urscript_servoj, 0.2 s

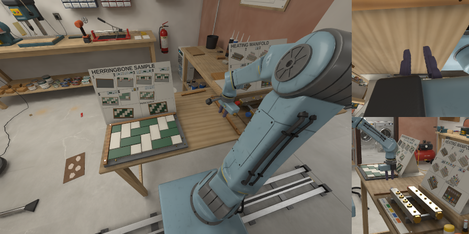R joints 66 14 42 119 -27 59 49, 402 -194 79, 2 0 -100, -99 -14 -2, 25. Torso joints 407. Base. Head -15 47. Camera 17 165 534, 66 -17 -73, -25 -97 0
servoj([1.1545, 0.2492, 0.7408, 2.0708, -0.4788, 1.0234, 0.8532])
rq_move(167)
set_torso([0.407])
set_base([0.000, 0.000, 0.0000])
set_head([-0.2545, 0.8239])

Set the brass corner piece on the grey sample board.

servoj([1.1678, 0.3573, 0.6916, 1.9426, -0.5745, 1.0885, 0.7626])
